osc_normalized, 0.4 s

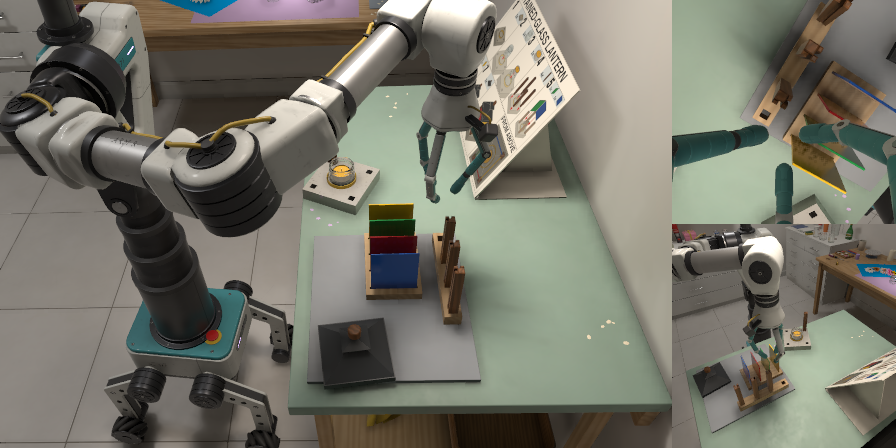R 638 -115 1040, 0 1 -100, -99 -14 0, 30, tips 0 -22 199, 19 11 199, -19 11 199. Base. Camera 580 -836 1705, -12 68 -72, 99 12 -4

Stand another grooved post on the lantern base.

[0.073, -0.083, -0.125, -0.002, 0.007, -0.026, 0.65, 0.000, 0.000, 0.000, 0.000, 0.000, 0.000, 0.000, 0.000, 0.000, 0.000, 0.000, 0.000]
